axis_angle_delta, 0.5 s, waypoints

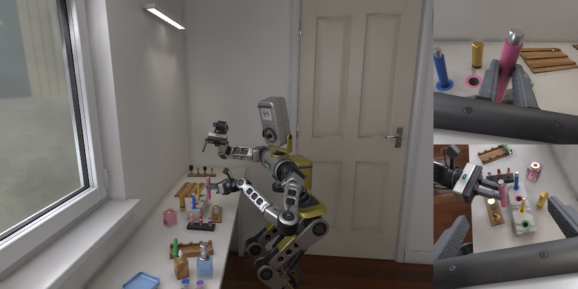R 409 -50 298, 34 75 -57, 94 -31 14, 110. L 452 97 146, 74 -64 -20, -65 -76 0, 19. Base. Camera 583 1533 678, -12 -97 -21, -99 13 -3

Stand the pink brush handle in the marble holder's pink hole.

right position: 0.0 0.0 0.0
left position: 6.3 1.0 -0.8; rotation: -0.05 0.78 0.63 0.3; gripper: 0.0
base: 0.0 0.0 0.0
